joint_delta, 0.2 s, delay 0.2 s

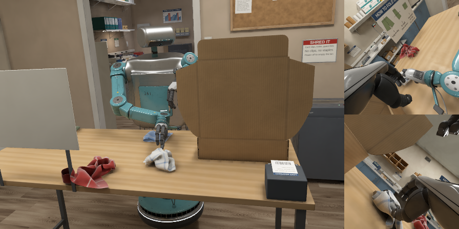R joints 67 -12 -95 66 -28 -74 99, 590 166 61, 74 11 -67, 66 10 75, 32, tips 15 23 124, 21 70 125, 4 70 125. L joints 94 64 -67 131 74 -79 46, 457 209 213, 0 -1 -100, -93 36 0, 35, tips 15 -22 124, 21 -72 126, 4 -72 125. Torso joints 256. Base. Camera 1746 559 536, -93 -27 -27, -26 96 -7

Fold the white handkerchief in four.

R494495521476488526492499t499499500i500501500 L500500501500501500500499t500499500i500501500m500501500 B500500500
